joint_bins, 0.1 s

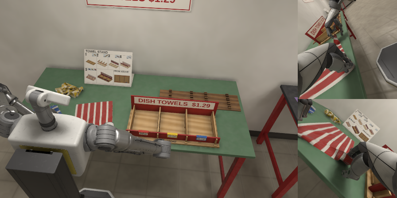R joints 21 52 -80 135 -21 -73 81, 417 -131 34, 20 5 -98, 94 26 21, 35, tips 14 25 134, 26 76 135, 7 76 135, -11 43 71. L joints 68 60 -121 131 1 -23 57, 376 109 28, 0 -1 -100, -20 98 -1, 0, tips 19 -51 134, 28 -55 136, 5 -40 129, -11 -46 61. Torso joints 765. Base. Camera -565 -500 1363, 71 6 -70, 10 -99 1

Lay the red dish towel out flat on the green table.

129 129 129 132 132 125 126 86 128 128 128 128 128 128 128 128 128 128 128 128 131 130 127 131 130 127 128 0 128 128 128 128 128 128 128 128 128 128 128 128 128 128 128 128
